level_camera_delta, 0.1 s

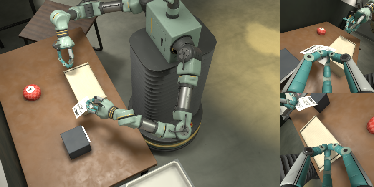R -372 1383 1110, 16 75 -65, -63 58 51, 0, tips 0 -6 146, 7 4 147, -7 5 147. L -246 1380 869, -77 34 54, 19 -68 71, 0, tips 0 6 147, 6 -3 146, -7 -5 147. Base. Camera 1553, 0 83 56, 100 0 0

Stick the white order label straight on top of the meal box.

R503504486503501502501t500503499i495498497m506498497 L491501567513498495500t500489494i487507492m514510490 B500500500
